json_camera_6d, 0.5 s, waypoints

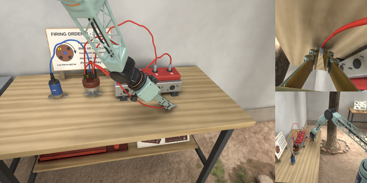R 155 65 849, 63 45 63, -37 -55 75, 16. Base. Camera 569, 3 -82 -58
{"arm": {"position": [0.155, 0.065, 0.849], "rotation": [-0.683, 0.708, 0.183, -0.367, -0.548, 0.751], "gripper": 0.016}, "base": [0.000, 0.000, 0.000]}

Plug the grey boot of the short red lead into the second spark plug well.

{"arm": {"position": [0.156, 0.048, 0.837], "rotation": [-0.684, 0.707, 0.182, -0.369, -0.549, 0.750], "gripper": 0.000}, "base": [0.000, 0.000, 0.000]}
